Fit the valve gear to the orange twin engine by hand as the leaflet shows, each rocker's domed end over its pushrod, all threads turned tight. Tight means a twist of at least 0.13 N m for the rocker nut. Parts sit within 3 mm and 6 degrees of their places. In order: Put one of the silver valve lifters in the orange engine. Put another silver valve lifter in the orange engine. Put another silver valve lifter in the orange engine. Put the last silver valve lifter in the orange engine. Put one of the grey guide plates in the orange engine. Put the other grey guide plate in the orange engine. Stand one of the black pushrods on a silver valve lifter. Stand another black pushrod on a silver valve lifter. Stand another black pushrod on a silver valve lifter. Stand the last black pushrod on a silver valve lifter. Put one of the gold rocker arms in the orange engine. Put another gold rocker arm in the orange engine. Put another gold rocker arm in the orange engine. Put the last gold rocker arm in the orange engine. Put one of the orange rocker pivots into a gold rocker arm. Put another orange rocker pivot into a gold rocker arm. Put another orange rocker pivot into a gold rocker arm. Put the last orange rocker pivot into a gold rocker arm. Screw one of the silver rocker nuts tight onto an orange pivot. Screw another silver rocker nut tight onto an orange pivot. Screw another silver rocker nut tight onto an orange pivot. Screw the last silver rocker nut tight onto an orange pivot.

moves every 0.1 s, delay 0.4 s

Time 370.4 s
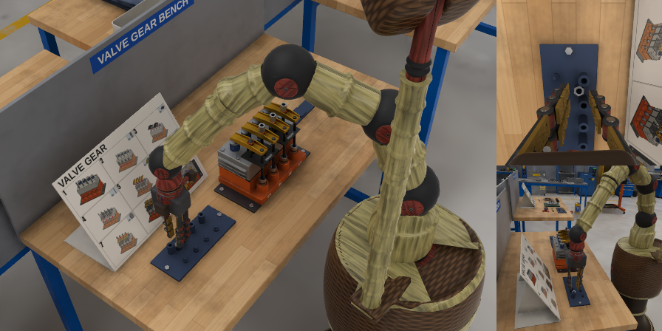C547 R444847514500600499416500554030e517702505

hold
R501498500
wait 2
R501504500500501500500
R502510500500502500500
R502516500500503500500
R502516500
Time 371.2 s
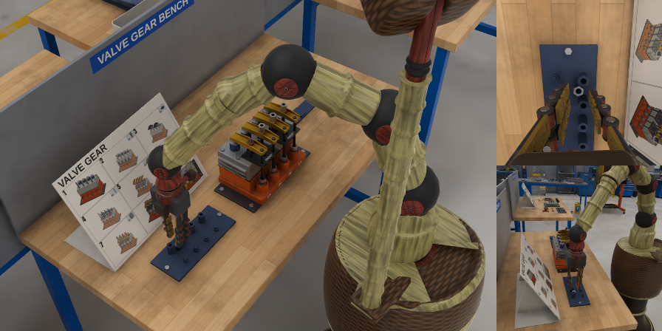C547 R444847514500600499416500554030e517701505

R502514500
R502510499
R502505499
R501501500
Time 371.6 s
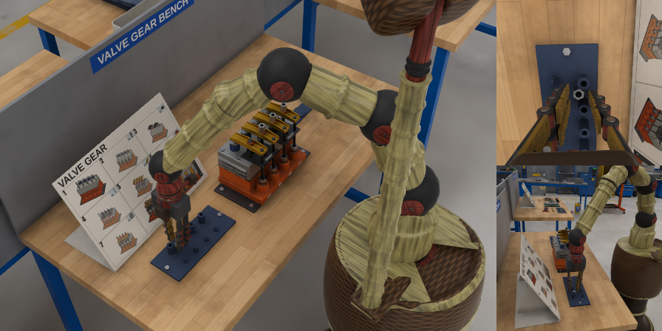C547 R444851514500600499417501556030e515704505

hold
hold
hold
R501498500500500500479
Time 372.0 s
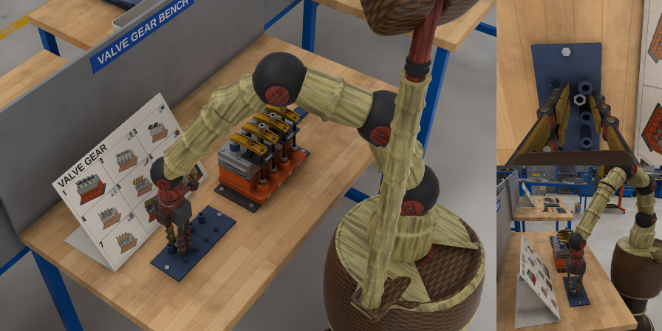C547 R444856514500600499418501557030e513706505

hold
hold
hold
hold
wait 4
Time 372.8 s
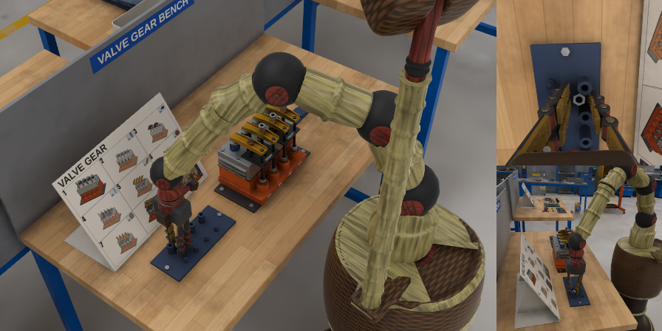C547 R444856514500600499418501557025e513707506

hold
R501496500
R501494500
R501487500
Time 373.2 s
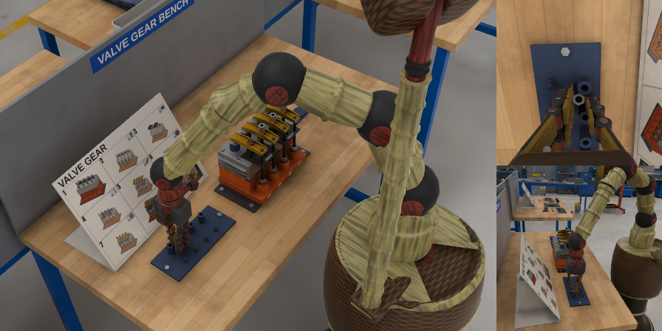C547 R444856514500600499418501557016e513707506

R503478501
R506466504500497500500
R511457509500492500500
R515454515500486500500
R519457519500482500500
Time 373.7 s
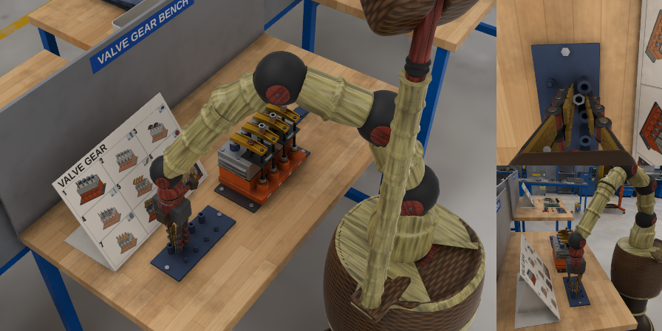C547 R444854514500600499418501557016e514706505

R521463522500479499500
R522468523501478499500
R523471525501479499500
R525474526501479499500
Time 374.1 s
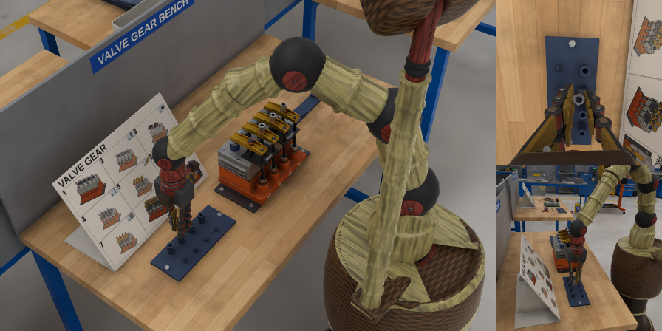C547 R447839518499600499413500548016e523696506

R526475527500479500500
R527477527500479500500
R527478528500479499500
R527480528501479499500
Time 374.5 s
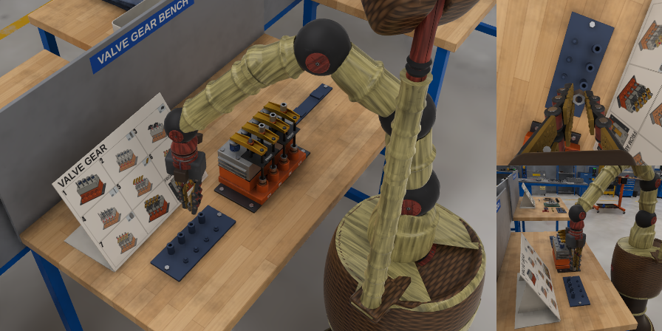C547 R455826527500600499402500521016e534688508

R527481529501479499500
R528482529501480499500
R529481530500479499500
R530481531500479500500
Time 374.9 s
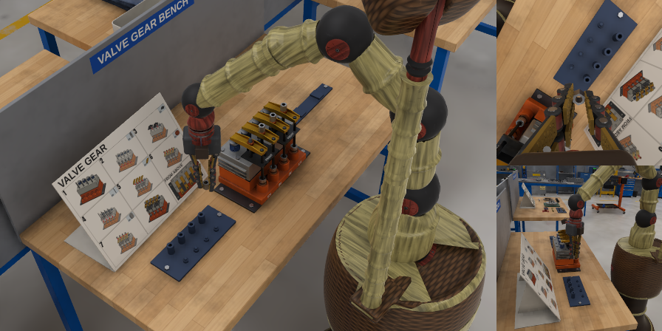C547 R464818536500600499400500496016e544683511

R531481532500480500500
R533480534501483499500
R532483533501488499500
R528487529
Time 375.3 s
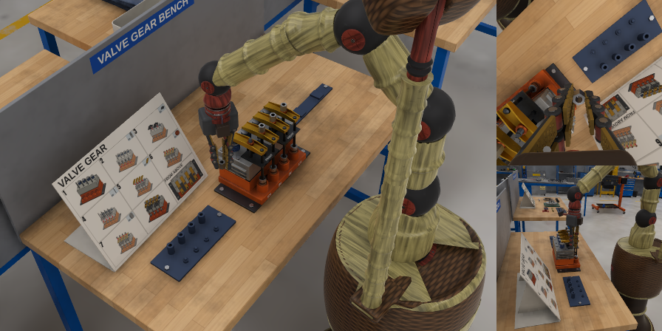C547 R474811548500600499405500467016e553680513

R520493521
R511498511
R505501504
hold
